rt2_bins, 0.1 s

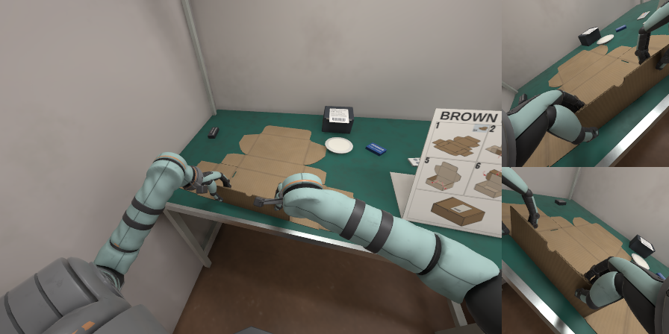R 450 204 837, -15 22 -96, 92 38 -6, 3, tips 14 35 102, 17 53 104, 3 47 106. L 403 368 841, -2 -27 -96, -98 -17 7, 28, tips 13 -26 105, 18 -69 106, 3 -65 106. Base. Head 34 35. Camera 168 51 1311, 56 45 -69, 54 -83 -11

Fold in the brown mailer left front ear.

0 128 128 128 128 128 128 255 128 128 128 128 128 128 128 128 128 128 128 128 128 128 128 181 128 127 128 128 128 128 128 128 128 128 128 128 128 128
